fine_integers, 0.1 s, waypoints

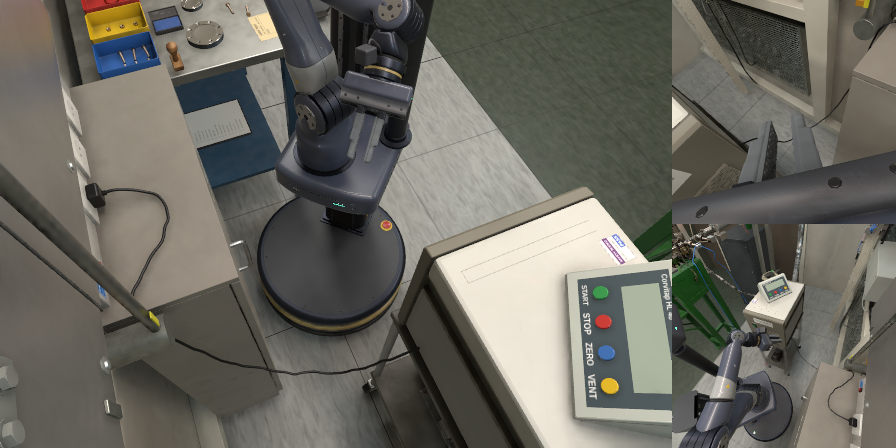R 304 168 1276, 81 5 -59, 9 -100 4, 17. Camera 780 308 1889, -47 -18 -86, -38 93 2
30361,16805,127600,-27888,-1564,-14279,1669

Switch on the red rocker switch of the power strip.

34335,13543,126555,-28331,643,-15082,0
